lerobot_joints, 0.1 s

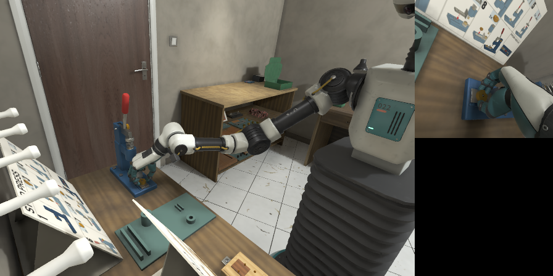R joints 39 29 61 14 -57 0, 609 -528 43, 3 -16 -99, 97 -25 7, 18, tips 11 31 123, 23 64 124, 6 64 124, -10 40 61, -21 39 55. Torso joints 292. Base. Camera 845 147 559, -56 -71 -42, -80 59 7
{"j1.pos": 39.0, "j2.pos": 28.5, "j3.pos": 60.7, "j4.pos": 14.5, "j5.pos": -56.9, "j6.pos": 0.2, "grip.pos": 18, "thumb_x.pos": 11.2, "thumb_y.pos": 31.2, "thumb_z.pos": 123.0, "index_x.pos": 23.4, "index_y.pos": 64.0, "index_z.pos": 124.0, "middle_x.pos": 5.8, "middle_y.pos": 63.7, "middle_z.pos": 123.5, "ring_x.pos": -9.7, "ring_y.pos": 40.0, "ring_z.pos": 61.3, "little_x.pos": -20.6, "little_y.pos": 39.5, "little_z.pos": 55.1, "t1.pos": 292.2, "forward.pos": 0.0, "left.pos": 0.0, "turn_left.pos": 0.0}

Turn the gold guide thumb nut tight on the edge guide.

{"j1.pos": 40.4, "j2.pos": 26.2, "j3.pos": 58.8, "j4.pos": 5.2, "j5.pos": -58.2, "j6.pos": 11.1, "grip.pos": 2, "thumb_x.pos": 20.0, "thumb_y.pos": 65.2, "thumb_z.pos": 107.6, "index_x.pos": 21.2, "index_y.pos": 48.1, "index_z.pos": 119.0, "middle_x.pos": 5.3, "middle_y.pos": 48.0, "middle_z.pos": 117.7, "ring_x.pos": -9.7, "ring_y.pos": 40.0, "ring_z.pos": 58.4, "little_x.pos": -20.7, "little_y.pos": 39.5, "little_z.pos": 53.2, "t1.pos": 292.2, "forward.pos": 0.1, "left.pos": 0.0, "turn_left.pos": 0.0}
